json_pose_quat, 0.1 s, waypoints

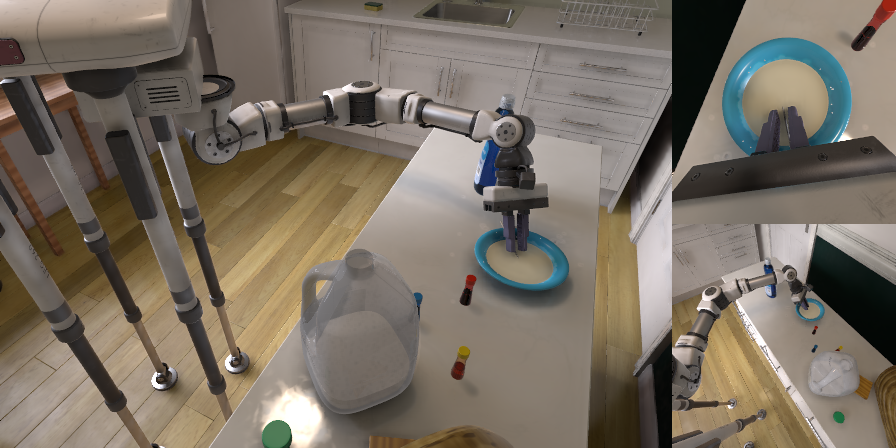R 812 -328 44, -4 -53 -85, -100 9 -1, 13. Camera 335 -873 623, 15 76 -63, 98 -21 -1
{"arm": {"position": [0.812, -0.328, 0.044], "rotation": [0.201, 0.649, -0.709, 0.191], "gripper": 0.013}}

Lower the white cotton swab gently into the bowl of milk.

{"arm": {"position": [0.812, -0.328, 0.045], "rotation": [0.202, 0.645, -0.711, 0.190], "gripper": 0.025}}
